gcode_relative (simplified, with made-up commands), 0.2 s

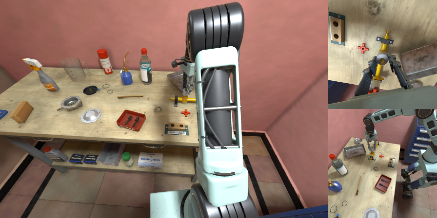R 593 -57 106, 0 0 -100, 94 33 0, 35. Camera -1 127 591, 68 -6 -73, -9 -100 0

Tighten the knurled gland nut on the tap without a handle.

G91 G1 X0.0 Y0.7 Z-0.4 A-0.4 B-0.1 C-25.7 S0.4
